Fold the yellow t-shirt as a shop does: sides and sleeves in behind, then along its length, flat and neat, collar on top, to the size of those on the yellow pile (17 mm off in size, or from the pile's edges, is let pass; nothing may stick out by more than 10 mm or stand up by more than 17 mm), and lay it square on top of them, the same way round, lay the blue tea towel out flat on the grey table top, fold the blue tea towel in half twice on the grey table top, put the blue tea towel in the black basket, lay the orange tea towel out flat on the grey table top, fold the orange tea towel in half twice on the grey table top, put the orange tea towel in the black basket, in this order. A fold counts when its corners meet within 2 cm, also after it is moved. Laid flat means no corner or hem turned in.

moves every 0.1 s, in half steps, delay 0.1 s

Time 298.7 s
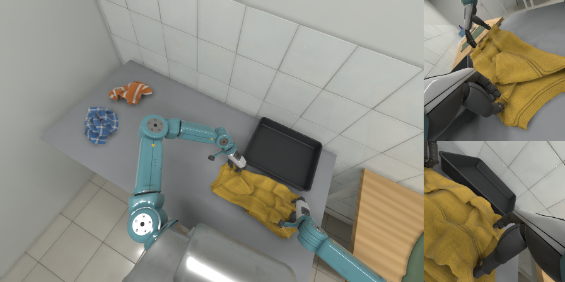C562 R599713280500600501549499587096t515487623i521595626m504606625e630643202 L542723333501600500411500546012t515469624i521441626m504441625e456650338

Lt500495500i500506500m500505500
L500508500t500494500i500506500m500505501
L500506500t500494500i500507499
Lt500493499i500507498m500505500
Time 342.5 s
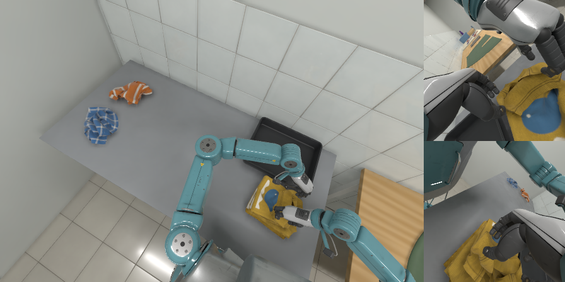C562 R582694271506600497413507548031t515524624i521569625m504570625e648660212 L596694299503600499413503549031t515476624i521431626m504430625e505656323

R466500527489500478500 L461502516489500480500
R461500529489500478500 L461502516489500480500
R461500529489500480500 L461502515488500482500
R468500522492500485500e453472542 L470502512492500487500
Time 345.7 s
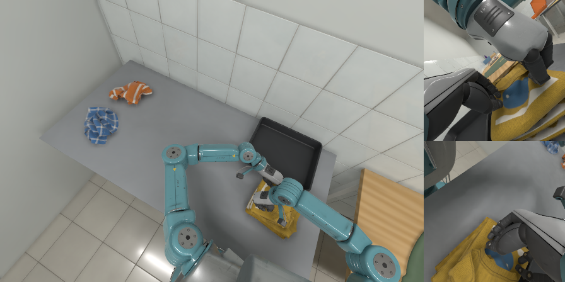C562 R569703282543587476424549543004t515538624i521556625m504556625e621651238 L581703305537591480421542544004t515463624i521444625m504444626e475674321

R507506497 L507506497
R511504496 L509502495
R513502492 L513500494
R516500490 L516502490
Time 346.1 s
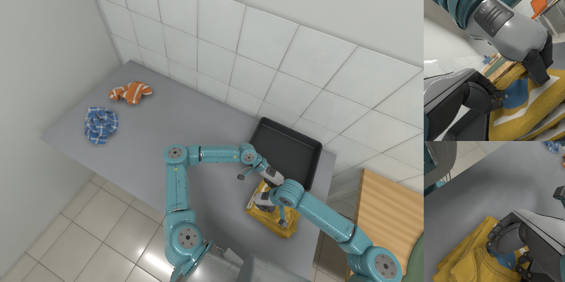C562 R571705281543587476424549543004t515538624i521556625m504556625e622652238 L583705304537591480421542544004t515463624i521444625m504444626e476675321

R518500490 L518502488
R520500491 L520500489
R520500489e516494490 L522500489
R520500489e516492488 L520500489
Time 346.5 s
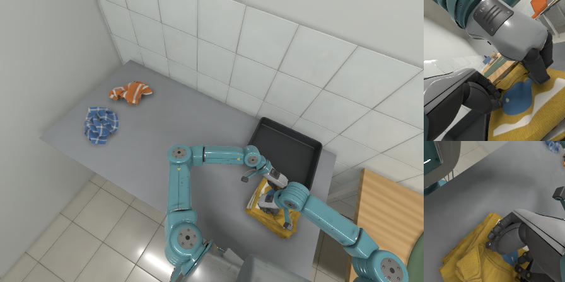C562 R574705279543587476424549543004t515538624i521556625m504556625e626652235 L587705302536591480421542544004t515463624i521444625m504444626e480675321

R518500488 L518500490
R518500490 L518500490
R518500490 L516500490
R517500492 L516498490
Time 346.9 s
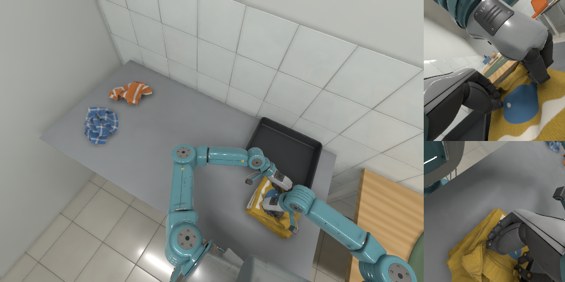C562 R578705277543587476424549543004t515538624i521556625m504556625e630651233 L591705299536591480421542544004t515463624i521444625m504444626e484675322

R515498492 L515498492
R516498490 L517498492
R516498490 L518498490
R515498492 L516498490
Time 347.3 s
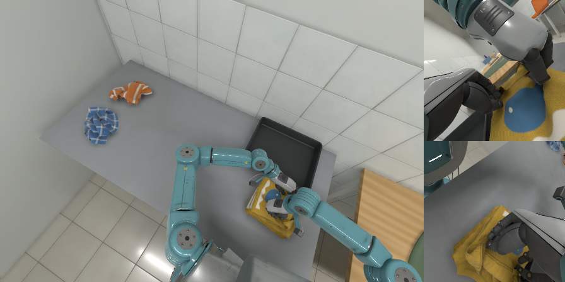C562 R582705275543587476424549543004t515538624i521556625m504556625e633651230 L594705298536591480421542544004t515463624i521444625m504444626e487675322

R515498492 L513498492
R513498492 L513498492
R513498492 L513498492
R513496494 L513498494
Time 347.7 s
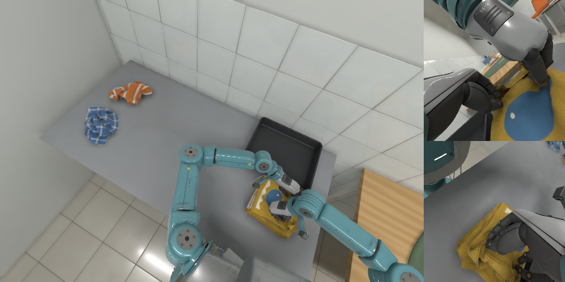C562 R585704273543587476424549543004t515538624i521556625m504556625e635651228 L597704296536591480421542544004t515463624i521444625m504444626e490675322

R511496494 L511496496
R509498495 L509498495
R507500497 L505498497
R504500499 L504498499
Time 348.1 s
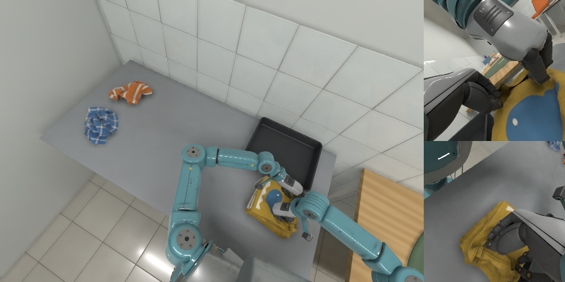C562 R587704272543587476424549543004t515538624i521556625m504556625e637651226 L599704295536591480421542544004t515463624i521444625m504444626e493675322

R502500498
L502500498
hold
hold
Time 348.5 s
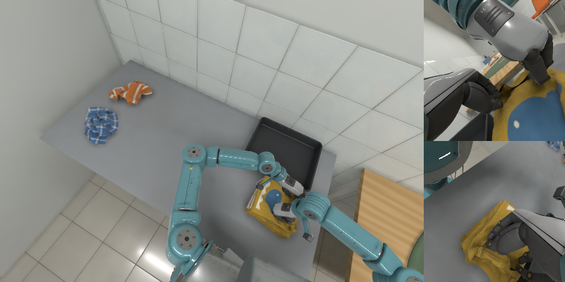C562 R588704271543587476424549543004t515538624i521556625m504556625e637651226 L600704294537591480421542544004t515463624i521444625m504444626e493675322

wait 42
R502498498
L502500498
R504500499 L505500497e504494503
R507502497 L507500497e506494503
R509500495 L509500495e508498501
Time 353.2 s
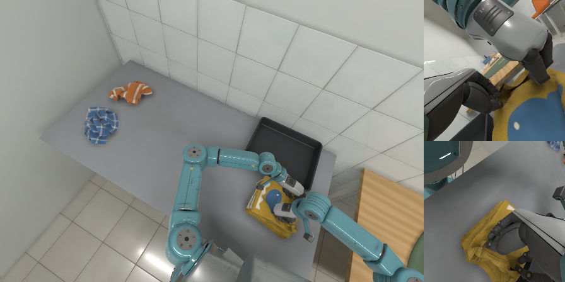C562 R588703271543587476424549543004t515538624i521556625m504556625e638651225 L600704294537591480421542544004t515463624i521444625m504444626e494674322

R509498493 L511500496e510500499
R511500494 L511500494e510500498
R513502492498500498500 L513502492e512500498
R515502492 L513502492498500500500e514500498
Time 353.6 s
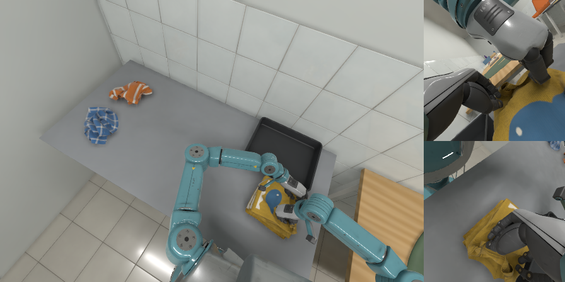C562 R590703270543587476424549543004t515538624i521556625m504556625e639651224 L602704293537591480421542544004t515463624i521444625m504444626e496674322

R516500490 L515502492
R516500490 L517500492
R516500490 L518500490
R518502490 L518500490
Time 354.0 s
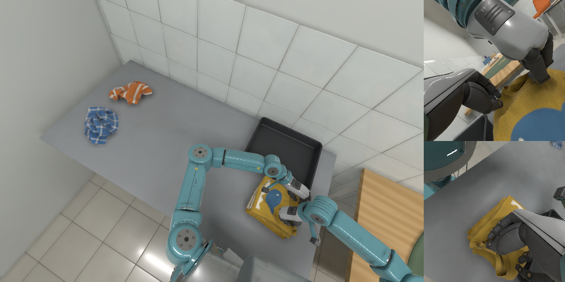C562 R593704268544586475425550543004t515538624i521556625m504556625e641651221 L606704291537591479421542544004t515463624i521444625m504444626e499674322

R518502490 L516500490
R518500490 L516500490
R518500490 L518502490
R516502490 L518502490
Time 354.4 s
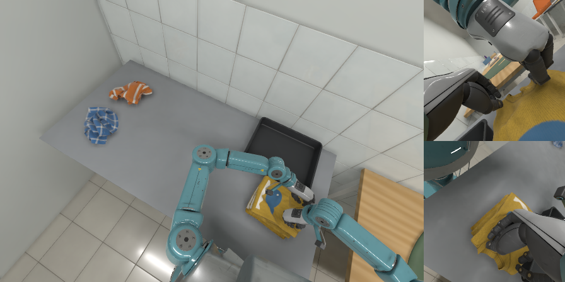C562 R597704266544586475425550543004t515538624i521556625m504556625e644652218 L609704289537591479421542544004t515463624i521444625m504444626e503674321

R518502490 L518502490
R518502490 L518500490
R518500490e511494483 L518500490
R516500490 L518500490500500498500
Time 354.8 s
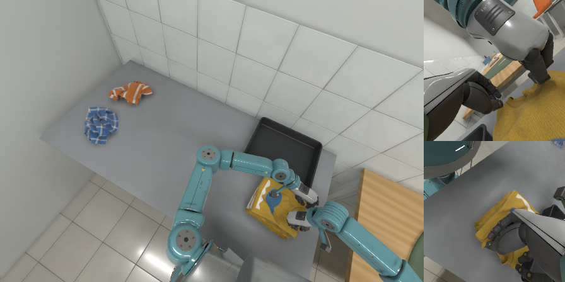C562 R601704264544586475425550543004t515538624i521556625m504556625e646652215 L613704287537591479421542544004t515463624i521444625m504444626e507674320

R518498490 L518498490
R520496491 L518496488
R518494490 L518494490
R516492490 L516492490
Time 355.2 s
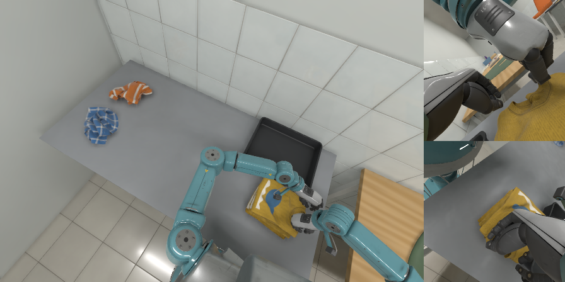C562 R605704262544586475425550542004t515538624i521556625m504556625e648651211 L617704285537590479421543544004t515463624i521444625m504444626e511673320

R513490494502498502500 L511492494502500502500
R509490495 L509492495
R505490495501500504500 L507490497502500502500
R503490494503500507500 L504490499501500504500
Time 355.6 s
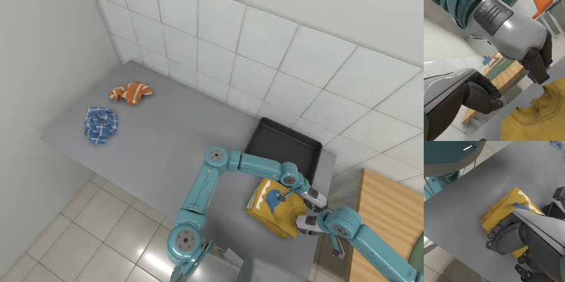C562 R607702260543587476424549542004t515538624i521556625m504556625e650651208 L620702283536591480421542544004t515463624i521444625m504444626e514672319

R505490497505500509500 L504490501503500507500
R505490497505500509500 L504490501503500507500
R503490496505500507500 L504490501503500505500
R501490494505500507500 L504490501503500505500
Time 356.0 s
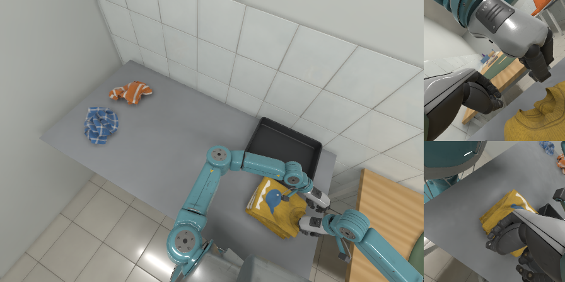C562 R608700259538590479421544544004t515538624i521556625m504556625e652651205 L620700283533593481419538545004t515463624i521444625m504444626e516669319

R501490494503500508500 L506488501503500505500
R503488494503500508500 L506488501503500505500
R503488494505500507500 L504488503503500507500
R501488494505500507500 L504488503
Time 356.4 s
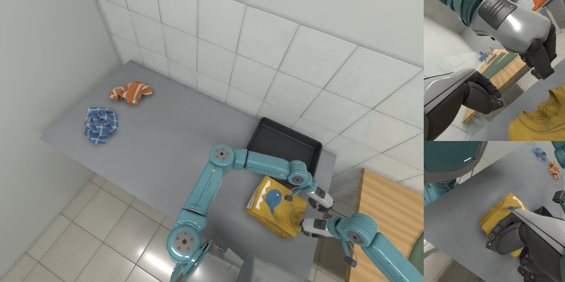C562 R608697258533593482419538545004t515538624i521556625m504556625e653652201 L621698284530594484418534546004t515463624i521444625m504444626e519666318

R501488496503500508500 L504488503501500504500
R499490496503500508500 L503488505503500505500
R499490494503500507500 L503488505503500505500
R499490494503500505500 L504490503501500504500
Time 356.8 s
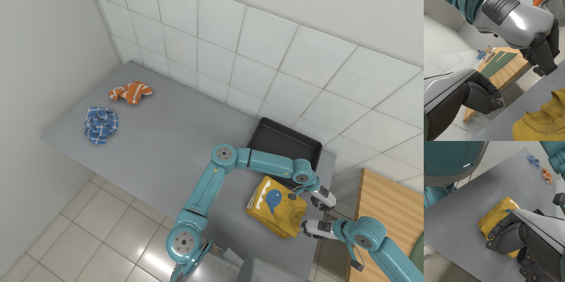C562 R608695257528595484417532546004t515538624i521556625m504556625e655652198 L622695284526595485417530547004t515463624i521444625m504444626e520663318

R501490496503500505500 L504492503502500502500
R500492498 L504494503502500502500
R500496498501500504500 L502494502502500502500
R498496498
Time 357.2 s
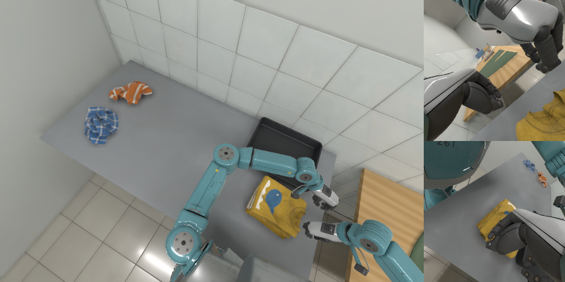C562 R608693256525596487416528547004t515538624i521556625m504556625e655652195 L623694285524596486416527547004t515463624i521444625m504444626e522661317

L500498502
R500498500
hold
hold
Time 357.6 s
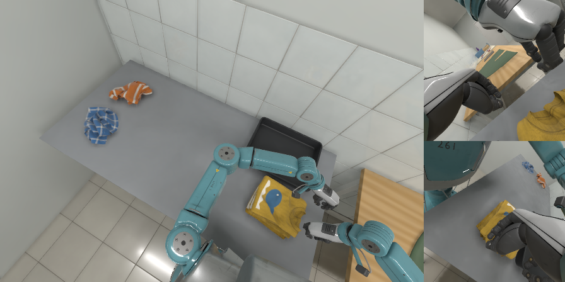C562 R608693256523596487416527547004t515538624i521556625m504556625e656653195 L623693285523596487416527547004t515463624i521444625m504444626e522660317

R500500500500502500500t500496500i500503500m500503500 L500498502500500502500t500503500i500497500m500497500
R500498500502506500500t500491500i500508500m500509500 L497496504502500502500t500509500i500492500m500491500
R502496500502510502500t500489500i500511500m500511500 L493492507502500502500t500511500i500489500m500489500
R504494501502514502500 L488490510503498505500
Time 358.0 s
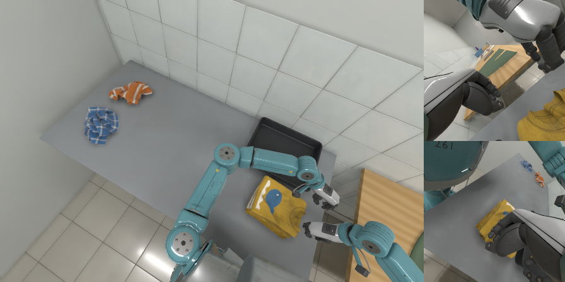C562 R608692256523596487417526548010t515534624i521559625m504559625e656653194 L622693286522597487416526547010t515465624i521441625m504441625e522660317

R504492501502520502500 L485486518503498507500
R504490501504526503500e505490481 L481484521503498507500
R506488503503530505500e505488479 L478482523505498509500
R506488503503530505500 L476480525505496509500
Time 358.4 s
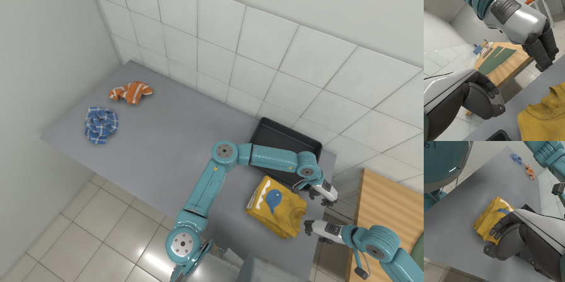C562 R609691256518597485426523563026t515526624i521568625m504568625e656651192 L618690290518598490414521546026t515474624i521432625m504432626e520657318

R506490503504530503500 L476482525505496509500
R505490505504532503500 L474484524505498509500
R507490505505532505500 L474486524504498511500
R505492505505532505500 L476488527504496511500
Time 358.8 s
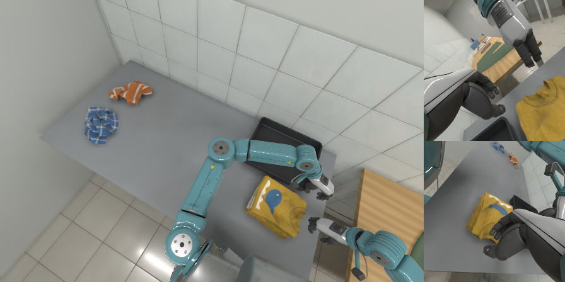C562 R610688257512598485442520579026t515526624i521568625m504568625e657650188 L613686295512599494412513545027t515474624i521432625m504432626e517653319

R505492507502534502500 L476492527505496509500
R505492509500534500500 L474494526505494509500
R505492509500536500500 L474494526505494509500
R505494509500536500500 L474494524504492511500
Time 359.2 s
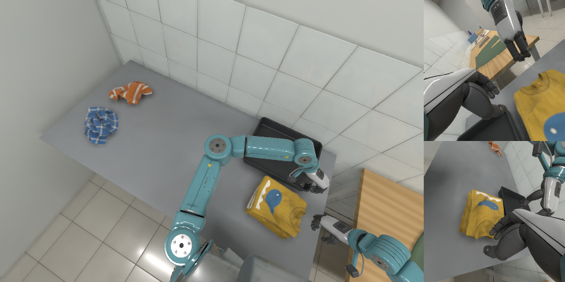C562 R610687259507598484460518590026t515526624i521568625m504568625e657649186 L608684300506600497410507543027t515474624i521432625m504432626e514649320

R507494509498538500500e497480504 L474494524502492510500
R506494511498538500500 L474494526503492508500
R504492511498536500500 L474496526503494508500
R506494513498536500500 L472496524505494509500
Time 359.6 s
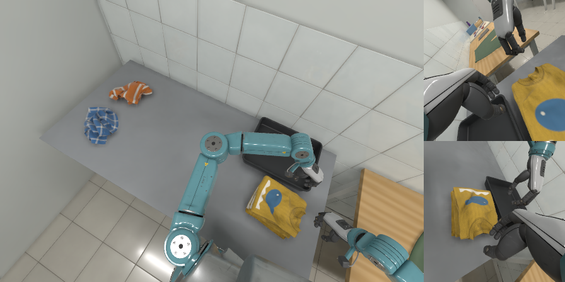C562 R612685261502598482489519598026t515526624i521568625m504568625e657645188 L601683307498600500407499537027t515474624i521432625m504432626e511647321

R508494513498538500500 L472496526505492509500
R508494513500538500500 L472498526504492511500
R508496513500534500500 L474498524502492510500
R508498511498532500500 L476498523503494508500
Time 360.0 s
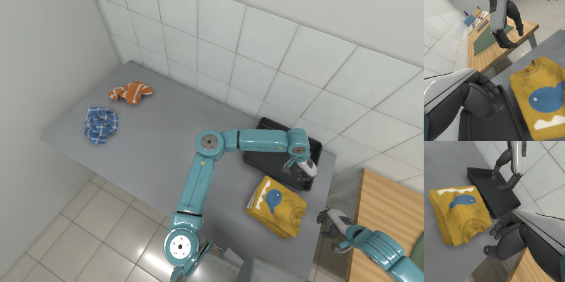C562 R613684264496598481516519597026t515526624i521568625m504568625e655642191 L595682312491600503406491532027t515474624i521432625m504432626e507645321

R504498511498528500500 L481500519503496507500
R503498508500522500500 L486500514503496505500
R503498505500512500500 L491500509
R502500502500506500500 L493500505500498502500
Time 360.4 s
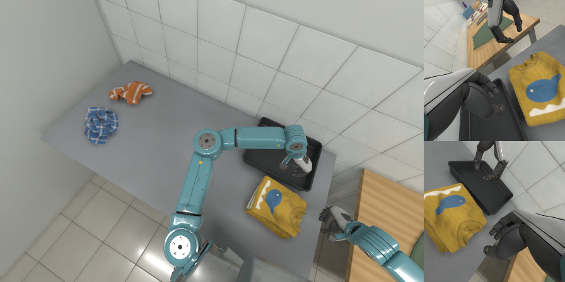C562 R614683266493598481534520592026t515526624i521568625m504568625e654641194 L591682316487599504405486528027t515474624i521432625m504432626e505644322

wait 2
R500500500
hold
Ri500501500
Rt515505500i501511501m500505502
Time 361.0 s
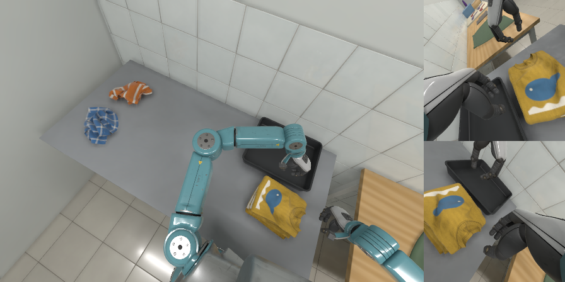C562 R614683266492598481535520591026t515526624i521568625m504568625e654641195 L590682316486599504405486528027t515474624i521432625m504432626e505643322

Rt539523493i502534498m500522505
Rt550543478i504558485m500555498
Rt537557462i504558476m500568485
Rt505559455i503539477m500555479
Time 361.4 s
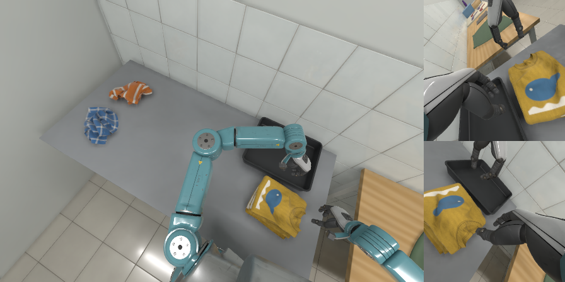C562 R614683266492598481535520591040t560553614i524612620m504605629e654641195 L590682316486599504405486528027t515474624i521432625m504432626e505643322

Rt489541467i502519485m500529482
Rt488520484i501509492m500512490
Rt493508494i501505495m501509491
Rt497503498
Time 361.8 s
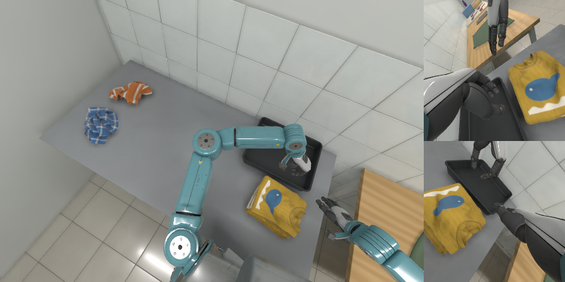C562 R614683266492598481535520591027t558602575i526642599m504648608e654641195 L590682316486599504405486528027t515474624i521432625m504432626e505643322

R494502499502502498500t498501500
R486508496507502497500t500499501i500499500
R471518494513502494500i500499500m500501499e497498504
R458526494520502491500t499500500i500503496e494498511
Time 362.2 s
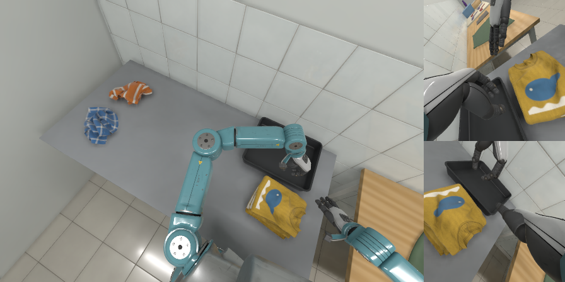C562 R613684266493598483536518591027t556604574i526640601m505653602e654641195 L590682316486599504405486528027t515474624i521432625m504432626e505643322

R452530497524502489500
R449536501526504490500
R451538505528504490500
R454538507528504488500
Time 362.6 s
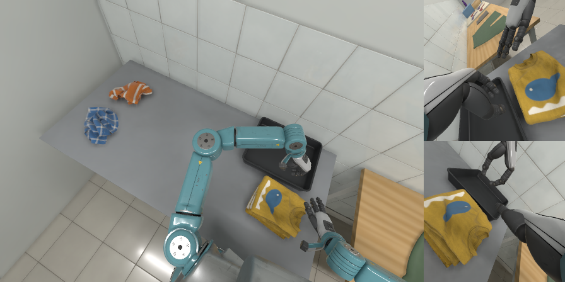C562 R603691266501600500539500592028t556604574i526640601m505654602e653642199 L590682316486599504405486528027t515474624i521432625m504432626e505643322

R458540510526504488500
R461540515526504490500
R465542521526502490500
R470542528524502489500i500499500e465536560
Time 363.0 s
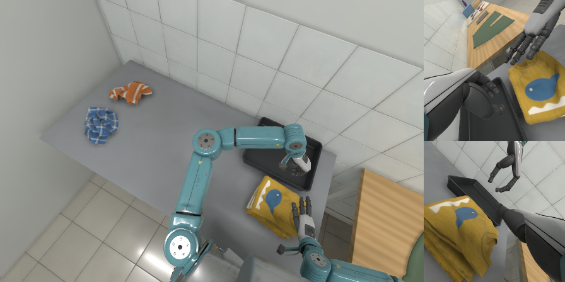C562 R594700269510597522541476588028t555604574i526641601m505654602e648648211 L590682316486599504405486528027t515474624i521432625m504432626e505643322

R474542537524502489500i501503496e462536555
R480544541524502487500e462540549
R485542544522502489500e464538541
R490538543520502491500e471534532
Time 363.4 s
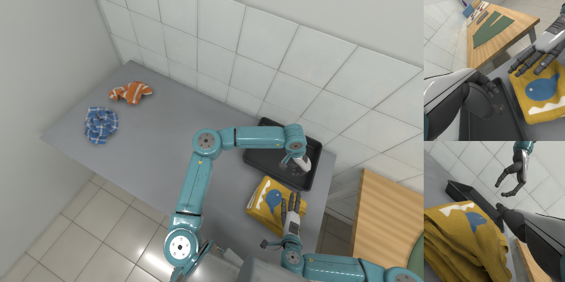C562 R589709278519591538539458582028t555604574i527640601m505654602e640656223 L590682316486599504405486528027t515474624i521432625m504432626e505643322

R495526532515502494500i500503496e479524521
R497516518509500495500
R499506508504500499500i500499500
Ri500503496
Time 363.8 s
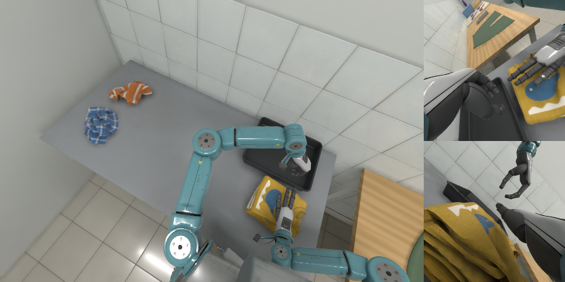C562 R588714284523586546538449577028t555604574i527641601m505654602e635662228 L590682316486599504405486528027t515474624i521432625m504432626e505643322

hold
hold
R500502500
R502508500
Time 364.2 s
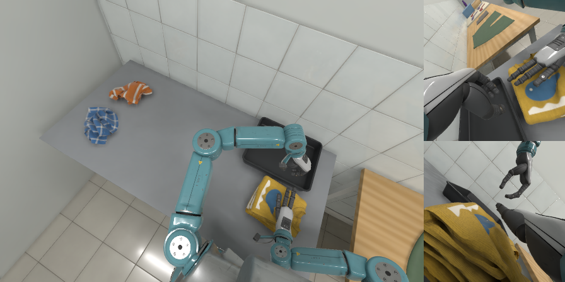C562 R588714284523586546539448577028t555604574i526641601m505654602e635662228 L590682316486599504405486528027t515474624i521432625m504432626e505643322

R502512500i500499500
R500512500i500503496
R498510500
R500510500
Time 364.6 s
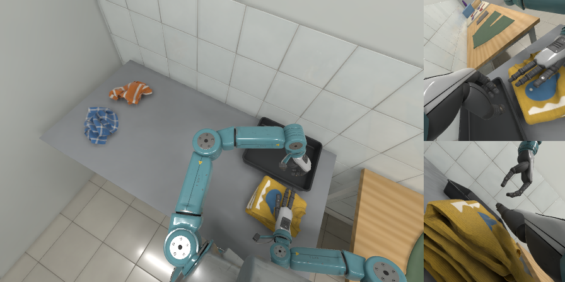C562 R588716284523586546539449577028t555604574i526639602m505654602e635663228 L590682316486599504405486528027t515474624i521432625m504432626e505643322

R500510500
R500510500i500499500
R500512500i501503496
R500512500i501503496
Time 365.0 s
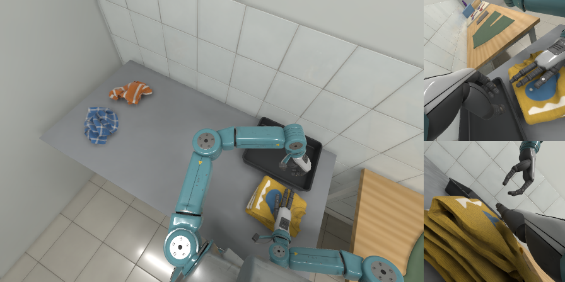C562 R588718284523586546539448577028t555604574i526640601m505654602e635665228 L590682316486599504405486528027t515474624i521432625m504432626e505643322

R500512500
R500510500
R500510500e501518496
R500510500e503524492
